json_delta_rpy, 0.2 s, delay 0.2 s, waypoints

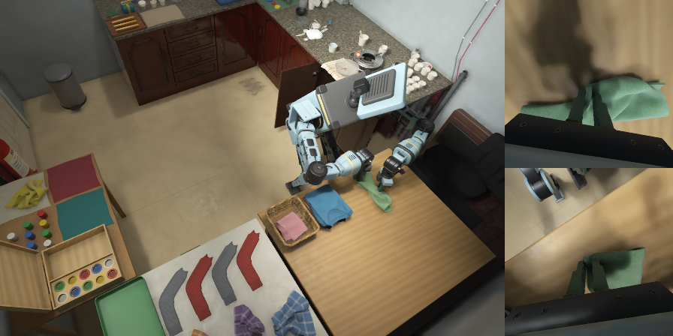R 411 -53 776, 2 7 -100, 26 96 7, 14. L 535 19 781, 10 -4 -99, 85 -51 10, 16. Base. Camera 1038 -1097 2361, -49 27 -83, 45 89 3

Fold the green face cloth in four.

{"right": {"position": {"x": 0.0, "y": 4.5, "z": -2.0}, "rotation": {"roll": -0.4, "pitch": 0.2, "yaw": 0.0}, "grip": 0.07}, "left": {"position": {"x": 3.6, "y": -1.8, "z": -2.0}, "rotation": {"roll": 0.0, "pitch": 0.1, "yaw": -0.1}, "grip": 0.09}, "base": {"forward": 0.0, "left": 0.3, "turn_left": 0.0}}
